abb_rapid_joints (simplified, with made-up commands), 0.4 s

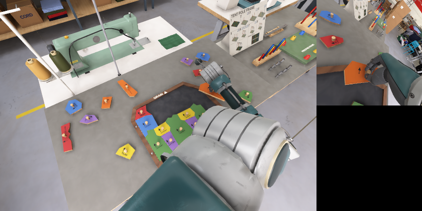R joints -33 36 38 109 10 -94 85, 221 -591 83, 0 0 -100, -25 -97 0, 4, tips 15 38 124, 24 58 126, 6 56 125, -10 42 56, -22 42 51. Torso joints 811. Base. Head -44 59. Camera 98 -53 696, 37 -35 -86, -70 -72 0
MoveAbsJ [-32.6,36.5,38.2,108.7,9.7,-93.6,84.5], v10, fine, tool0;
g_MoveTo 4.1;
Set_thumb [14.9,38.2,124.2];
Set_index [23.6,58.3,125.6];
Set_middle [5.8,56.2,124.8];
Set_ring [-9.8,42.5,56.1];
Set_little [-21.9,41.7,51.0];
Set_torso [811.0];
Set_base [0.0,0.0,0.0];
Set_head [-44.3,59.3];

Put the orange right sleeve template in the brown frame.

MoveAbsJ [-34.4,38.3,26.0,120.7,8.8,-87.0,77.9], v300, fine, tool0;
g_MoveTo 0.0;
Set_thumb [16.0,47.9,121.0];
Set_index [22.5,51.8,123.3];
Set_middle [5.6,53.5,124.0];
Set_ring [-9.9,42.5,55.9];
Set_little [-21.2,40.9,51.8];
Set_base [0.1,0.0,0.0];
